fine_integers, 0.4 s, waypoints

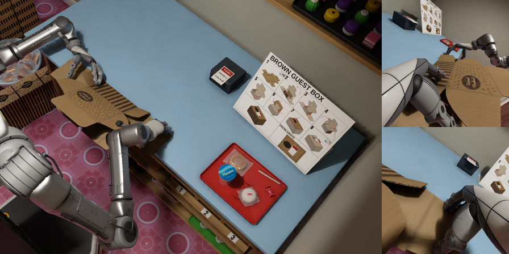R 545 -214 817, 2 7 -100, 100 0 2, 82, tips 10 0 134, 25 96 136, 7 101 135, -11 101 131. L 513 168 865, -73 -52 -45, -59 81 4, 104, tips 9 10 133, 25 -112 135, 6 -113 135, -12 -115 131. Base. Camera 14 -765 2213, 42 29 -86, 67 -73 8
54538,-21393,81736,-21900,-22006,-980,8242,1030,12,13417,2458,9634,13608,681,10114,13498,-1131,10136,13147,51255,16838,86477,6625,-19419,3563,10370,878,998,13287,2517,-11204,13500,643,-11316,13527,-1210,-11481,13058,0,0,0

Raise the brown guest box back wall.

54453,-21338,80860,-21978,-21932,-1037,6588,1040,969,13464,2443,9573,13568,637,9778,13547,-1128,10089,13145,51050,16858,86148,6682,-19267,3299,10370,908,955,13344,2526,-11245,13483,627,-11261,13521,-1560,-10331,13359,0,3,-1
